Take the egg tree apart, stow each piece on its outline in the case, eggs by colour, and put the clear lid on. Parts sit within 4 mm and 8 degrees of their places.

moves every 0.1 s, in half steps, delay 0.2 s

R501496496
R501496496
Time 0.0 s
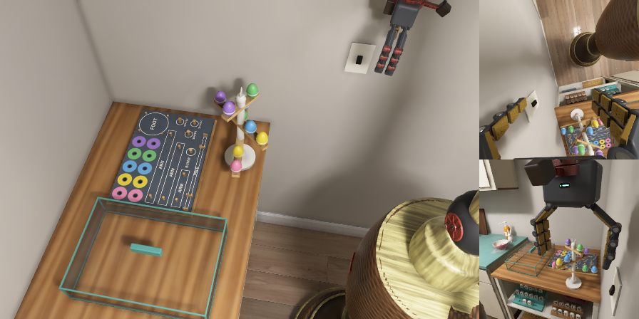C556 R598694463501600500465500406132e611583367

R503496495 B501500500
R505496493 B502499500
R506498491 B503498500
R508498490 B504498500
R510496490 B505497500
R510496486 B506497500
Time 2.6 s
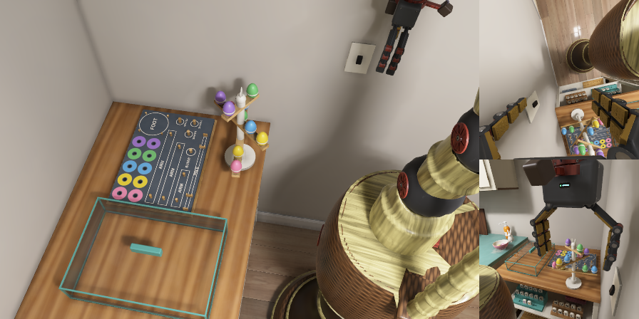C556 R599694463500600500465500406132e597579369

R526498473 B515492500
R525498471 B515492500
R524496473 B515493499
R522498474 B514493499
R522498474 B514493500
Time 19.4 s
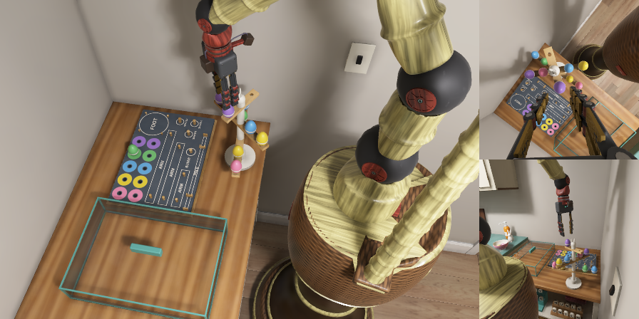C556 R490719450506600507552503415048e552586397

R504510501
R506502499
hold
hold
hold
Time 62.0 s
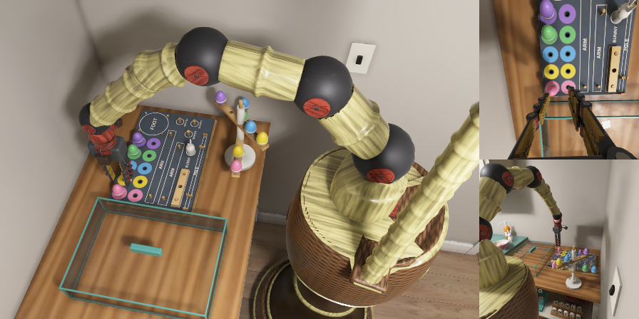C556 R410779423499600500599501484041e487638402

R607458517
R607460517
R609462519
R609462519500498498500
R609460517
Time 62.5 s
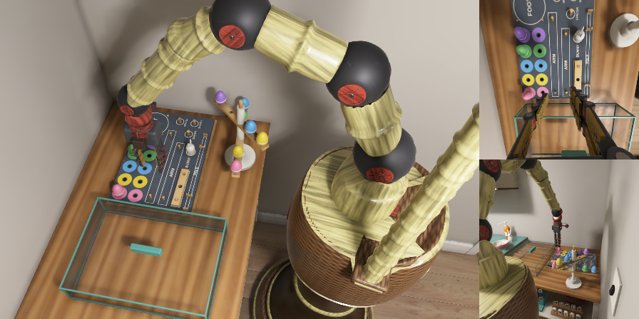C556 R434768427499600500599501485048e504619404

R607458517502498498500
R607458517
R607458517
R605456518500498498500
R605456518
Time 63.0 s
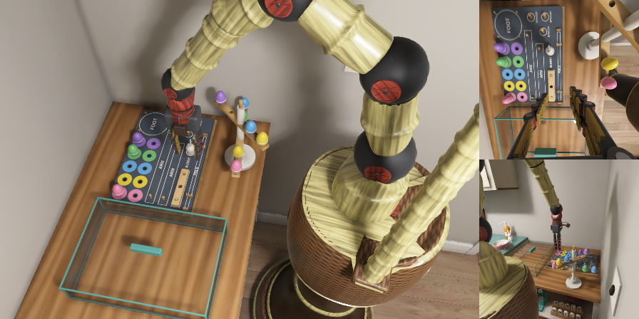C556 R464757432499600501599501486048e523604404

R605456518
R605454518
R605454518
R606454515499498496500
R604460516
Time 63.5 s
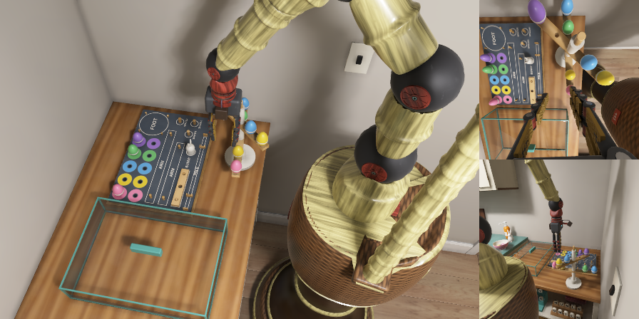C556 R491746437498600500599502487048e545593400

R590474514
R571490511
R542508509
R519520505
R506520501
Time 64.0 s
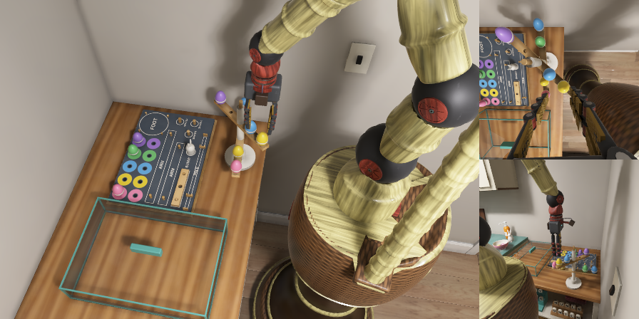C556 R514738440499600500599501488048e562587394

R502512500
R504504499
hold
hold
hold
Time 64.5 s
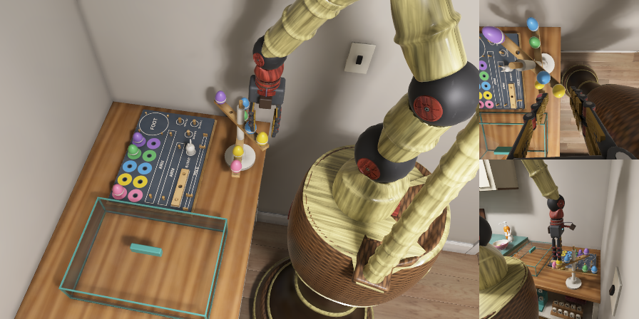C556 R518742441500600500599500488048e560588397

hold
hold
R500498498
R500498498
hold
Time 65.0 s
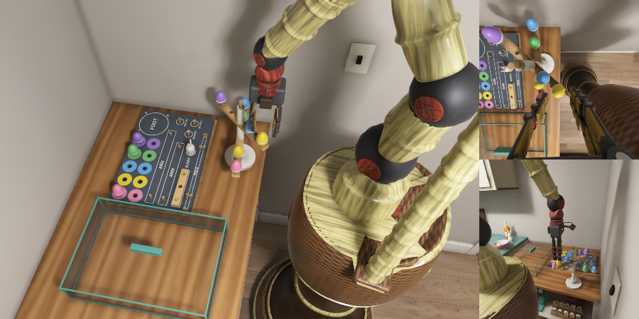C556 R518742441500600500599500488048e560588397

hold
R502498498
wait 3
R502512498
R500528498
R500542498
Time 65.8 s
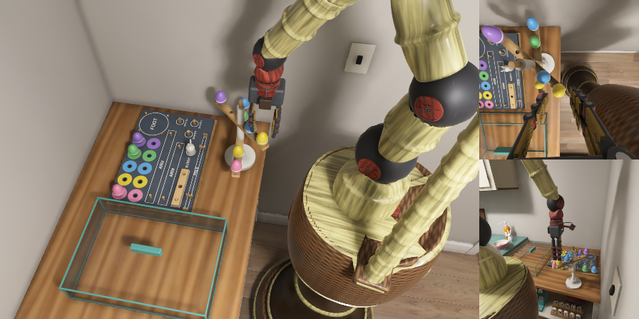C556 R518742441500600500599500488048e560588397

R500546500500500502476
R502540500
R504528499
R504514497502500500500
R504502497
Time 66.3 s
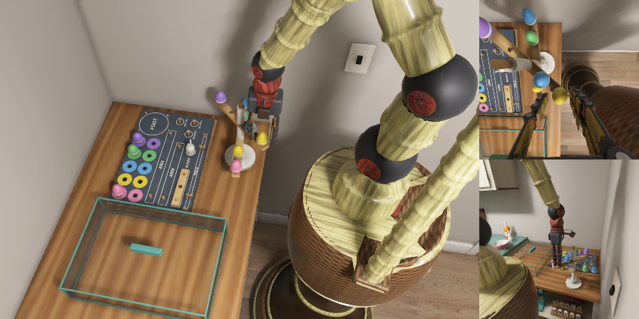C556 R517753440500600500599500488047e553593403

hold
hold
hold
hold
R502486500
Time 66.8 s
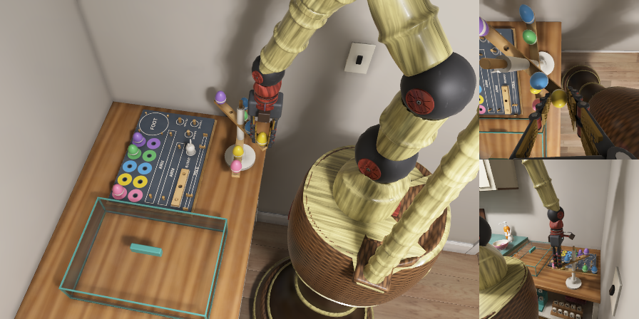C556 R517755440500600500599500488034e552594404

R502470500
R502452498
R499440496
R485444497
R463458499
R435484498
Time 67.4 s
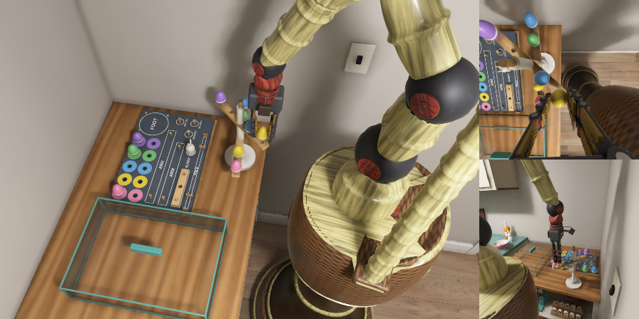C556 R517746440500600501599500488034e557589399

R410504498
R400522496
R400530496
R404536495499502504500
R406538495
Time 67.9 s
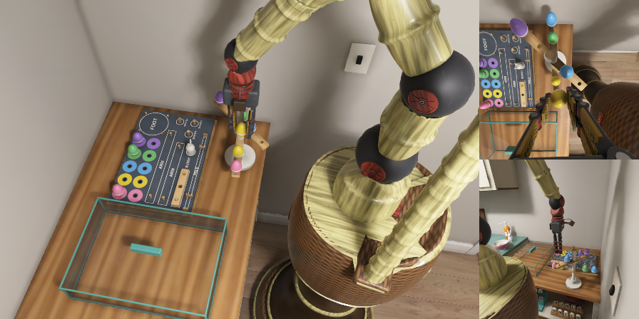C556 R501743440501600501599499488034e548591401

R406540495501502504500
R404540495
R404542495500502502500
R404542495
R404542497
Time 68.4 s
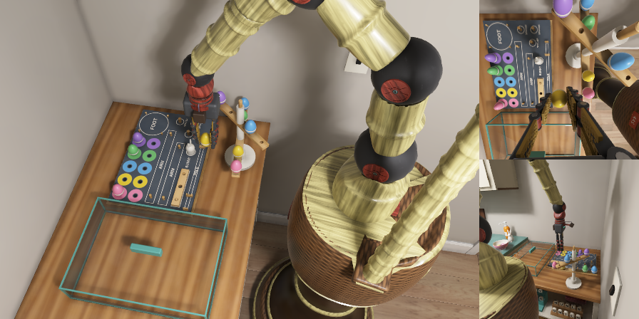C556 R472754438501600501599499486034e527602406

R406542497501502504500
R406542497
R406542497
R404540497
R404542497500502502500
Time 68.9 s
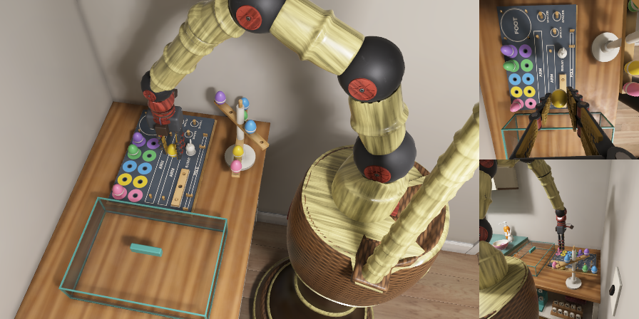C556 R446767437501600501599499485034e508617409

R402540497
R406542497
R408544496
R412546498501502504500
R431548498
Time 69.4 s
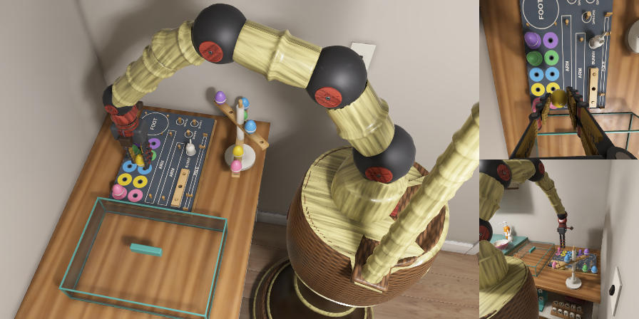C556 R420778436502600501599498484034e491636409

R453548500
R478540502
R494528503
R503516504
R505510503
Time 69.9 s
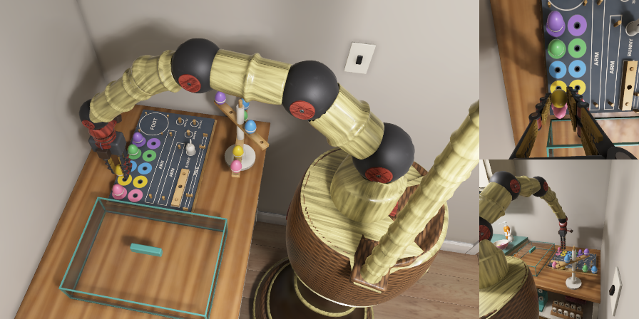C556 R403791435501600501599499483034e481654409

R502504502
hold
hold
hold
hold
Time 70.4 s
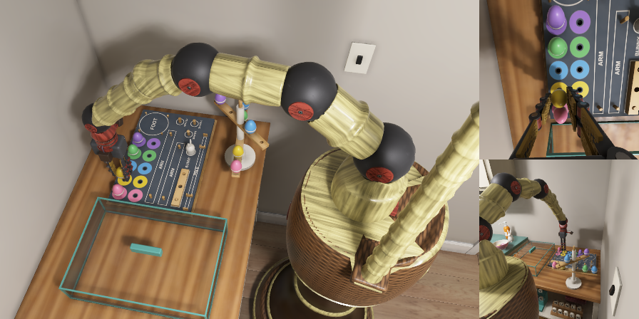C556 R403794435500600501599500483034e480656409

hold
R504496501
R507494503
hold
hold
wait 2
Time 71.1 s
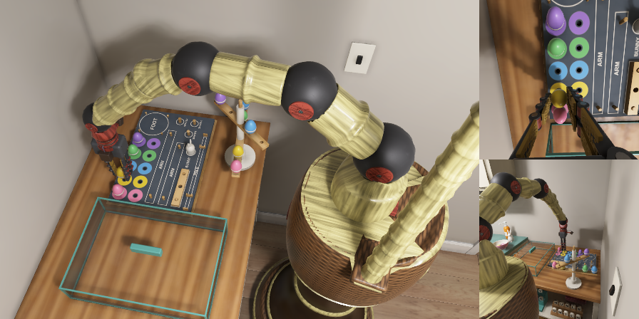C556 R404794436500600501599500483034e480656410

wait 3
R502502500498500500500
R502510500
R502516502
R502518502
R502516502
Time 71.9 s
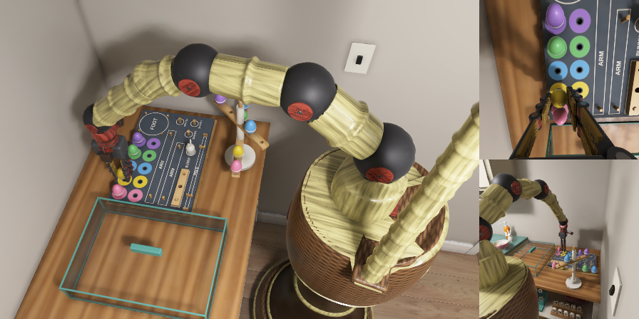C556 R404796436500600500599500483034e480657410

R504514501
R504506501
hold
hold
R502498500498500500510
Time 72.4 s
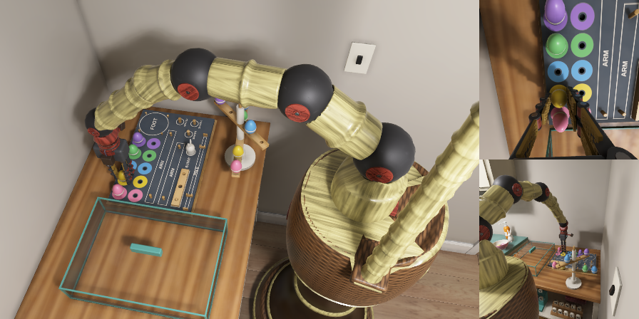C556 R404800436500600500599500483034e479661410

R502498500498500500507
hold
hold
hold
hold
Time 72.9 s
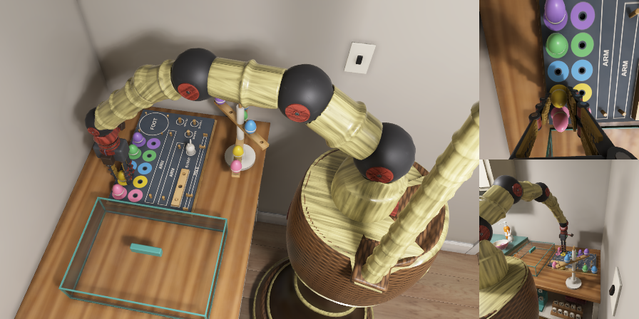C556 R404800436500600499599500483035e479661410

hold
hold
R504478501
R504456501
R505426503500502502500
R516408507500504500507
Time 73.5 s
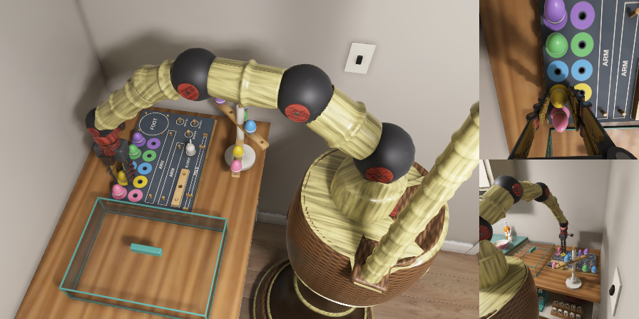C556 R404799436500600499599500483041e479660410

R531400517500514500500
R550406528500524498500
R561416536500532498500
R568424538500536498500
R573432542498538498500
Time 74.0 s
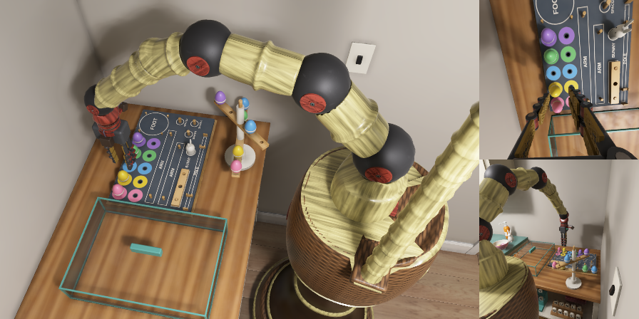C556 R408780438499600500597501476042e487641411

R577438543497538496500
R580442547499538496500
R582444546500538498500
R584446546500540498500
R584448546499540496500
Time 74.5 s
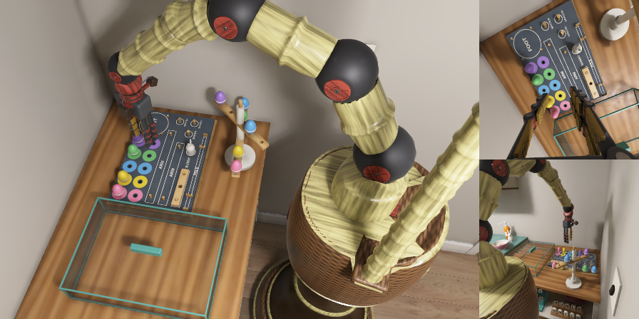C556 R426762448499600499584500446048e502623414

R584450548499538496500
R584452548500538498500
R586454547500538498500
R586456547499538496500
R588458549499538496500
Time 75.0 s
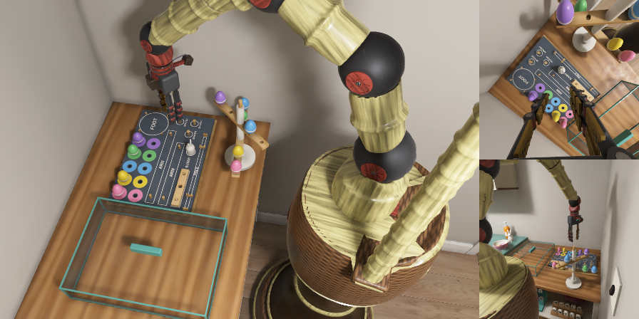C556 R447748461500600499560500420048e517610418

R588462549500538498500
R590468549500538498500
R590476549499534496500
R577496541499522496500
R558516530502512498500
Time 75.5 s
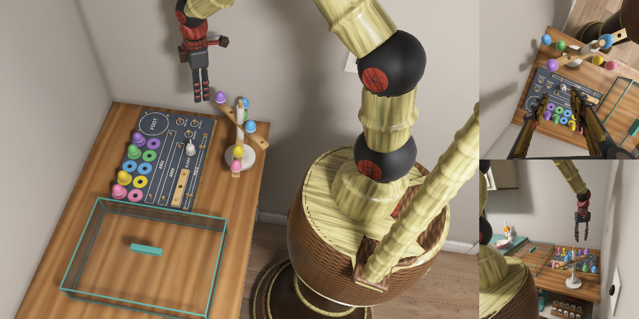C556 R470738474500600499529499404048e532602420

R533528516502506498500
R513526504
R502518498
R501510496
R502502498
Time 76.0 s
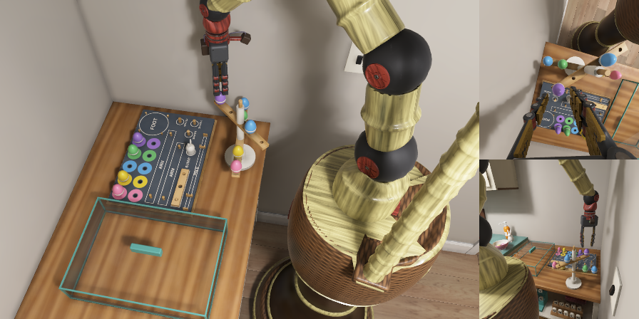C556 R485741482501600498514498401048e536602424

hold
hold
hold
hold
hold
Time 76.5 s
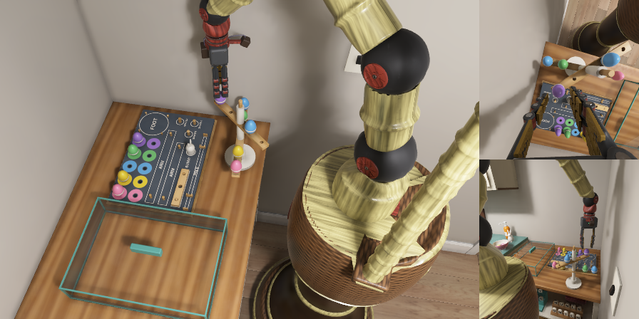C556 R485743482501600498514498401048e536603425

R501498494
R499498492
hold
hold
hold
hold
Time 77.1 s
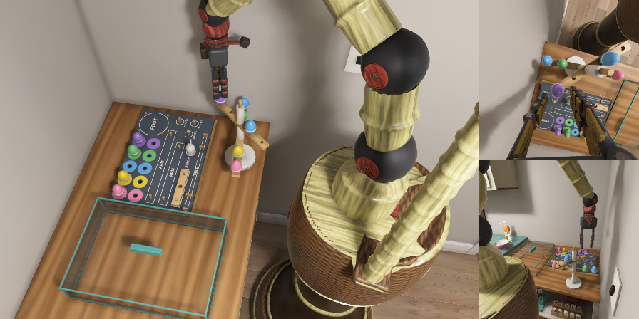C556 R484743482501600499514498401048e536603425

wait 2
R504510499502500502500
R504524501
R504540501502500502500
R502544500502500502476
R502538498
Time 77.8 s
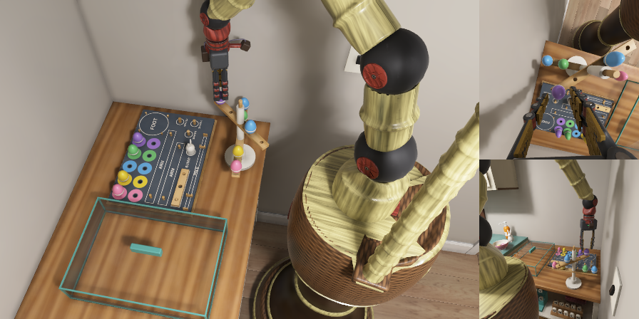C556 R485747482501600499514499401048e535604426

R502524498
R503512495
hold
hold
hold
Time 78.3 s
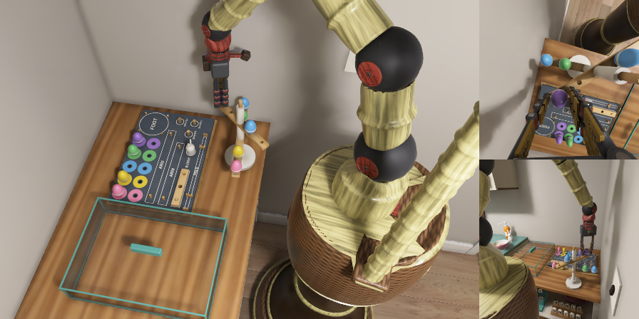C556 R485755483500600500514500401038e532609429

hold
hold
R500484498
R499468496
R501446496
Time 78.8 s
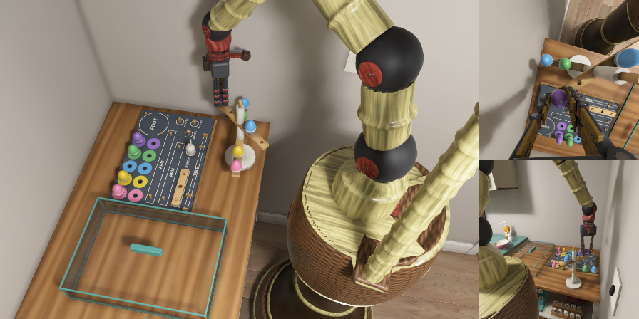C556 R485755483500600500514500401034e532609429

R501434496
R487438496
R472460493
R447496489
R425526489500502500500
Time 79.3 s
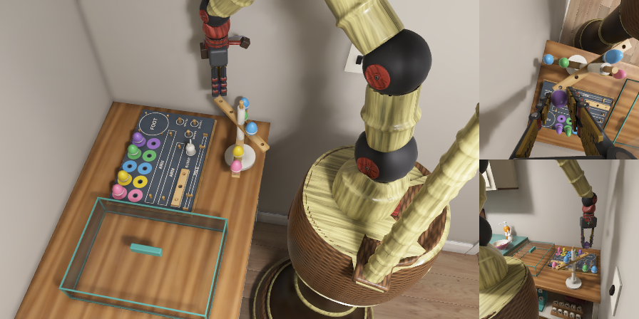C556 R483742482500600500514501401034e536603424

R416550485
R416560485500502502500
R418566482
R420566482501502504500
R420568484501502504500
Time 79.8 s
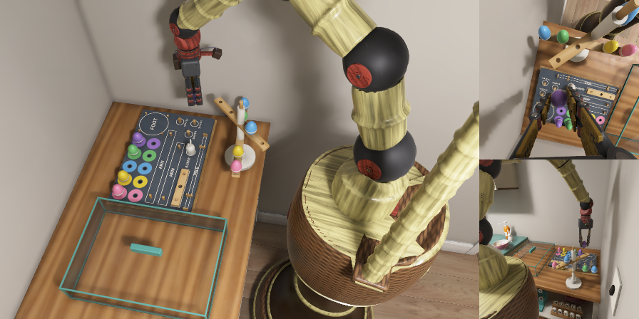C556 R463753479501600500513500401034e523611427

R420568484500502502500
R418568484500502502500
R416566485503502504500
R418568486503502504500
R423568488501502504500
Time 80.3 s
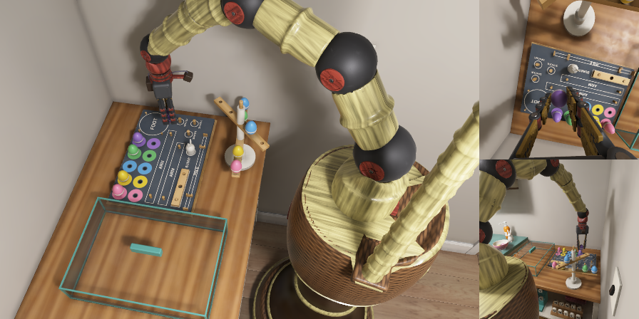C556 R440772476501600499511499401034e506630430

R441566488
R460560493501502504500
R481546495
R496532499
R504520499
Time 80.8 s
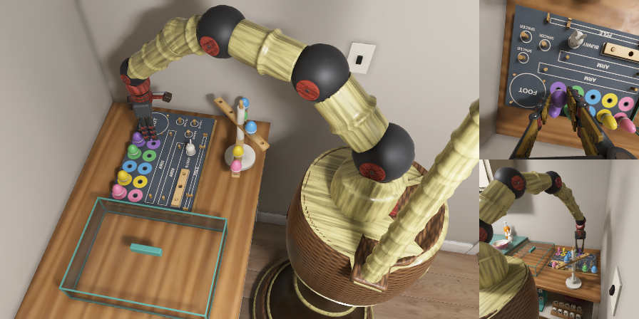C556 R424790473500600500509500400034e493650430

R502510500
hold
hold
hold
hold
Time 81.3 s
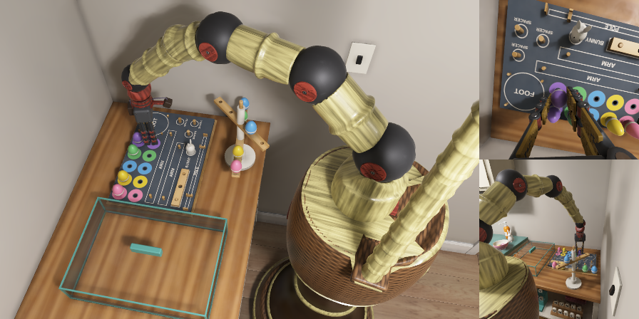C556 R424794473499600500509500400034e491654431

R504496499
hold
R504496501
R504496501
hold
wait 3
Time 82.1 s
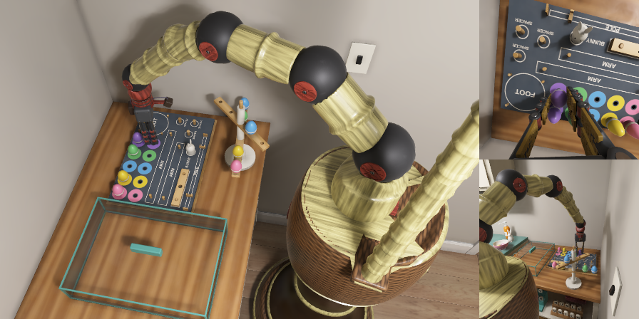C556 R424794473499600500509500400034e491654431

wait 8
R500502498502500500500
R500508500504500499500
R502514500
R502518500
R504518499
R502514500
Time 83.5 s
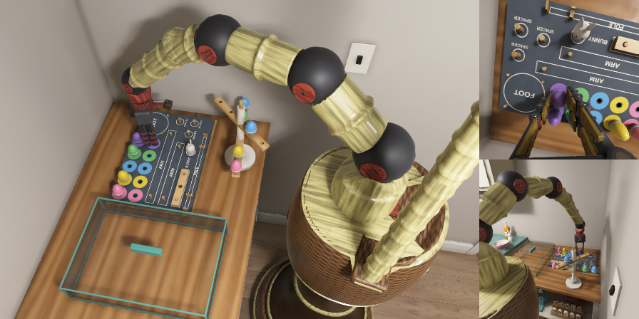C556 R424797473500600502509502400034e491656431

R502506498
hold
hold
R502500500500500500510
R502500500500500500507
hold
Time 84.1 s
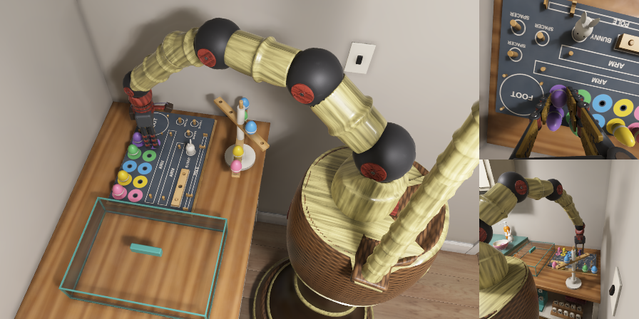C556 R424800473500600502509502400034e490658431

hold
hold
hold
hold
hold
R504494497
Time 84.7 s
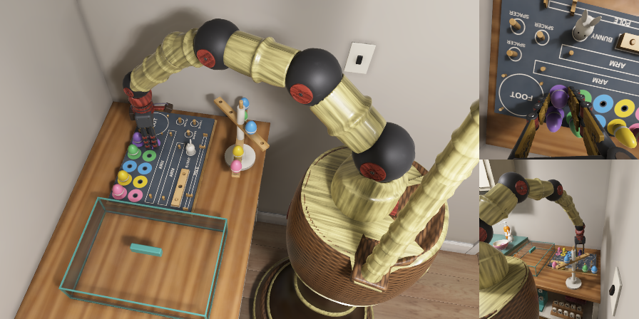C556 R424801473500600502509502400041e490659431

hold
hold
hold
R502478500
R502456500
R502428500
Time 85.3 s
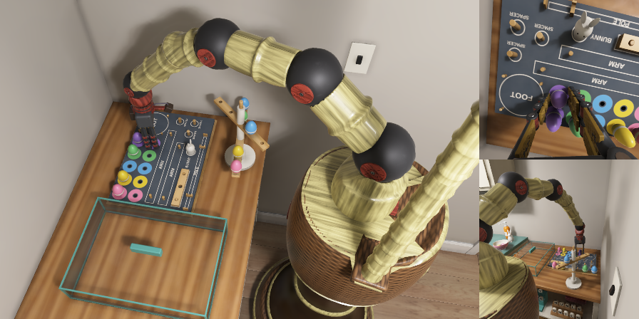C556 R424800473500600502509502400041e490658431

R509412496500500500507
R519400494500502500500
R535400490
R554408484500504500500
R569420479498506498500
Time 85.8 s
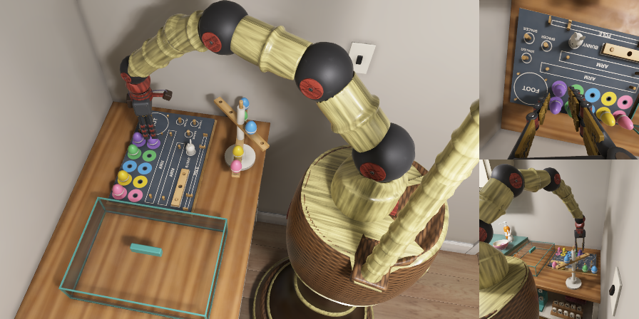C556 R425782473499600502509502400041e495644429

R583432477498508498500
R587438478498508498500
R591440475500506498500
R589440476500506498500
R591440475498506498500
